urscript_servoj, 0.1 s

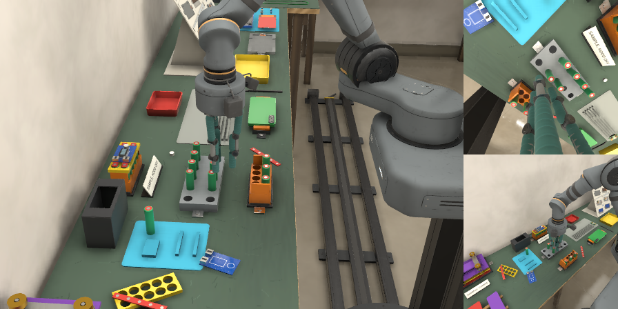R joints 40 -62 23 115 -13 50 -81, 480 17 107, -1 0 -100, 100 0 -1, 30. Torso joints 722. Base. Camera 388 1011 762, 6 -84 -54, -100 -7 0
servoj([0.7027, -1.0799, 0.3981, 2.0029, -0.2310, 0.8766, -1.4205])
rq_move(196)
set_torso([0.722])
set_base([0.000, 0.000, 0.0000])

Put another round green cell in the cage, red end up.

servoj([0.5957, -0.9999, 0.4872, 1.8291, -0.2591, 0.9668, -1.4196])
set_base([0.000, 0.000, -0.0003])
